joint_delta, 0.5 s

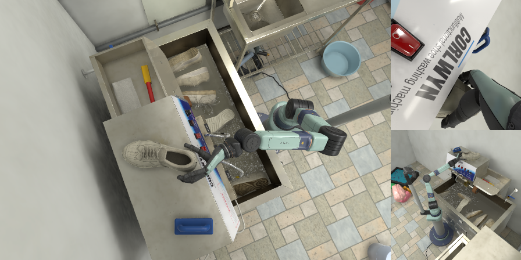R joints 76 -35 88 70 -80 -28 35, 475 515 800, 98 21 2, -21 97 9, 96, tips 15 -11 123, 21 104 124, 4 105 125, -12 105 122, -28 100 105. Camera 424 536 1627, 7 -17 -98, -93 -38 0

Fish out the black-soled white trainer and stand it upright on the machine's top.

R276501339591408519571500t500499499i500502500m500501499r500501500l499504497
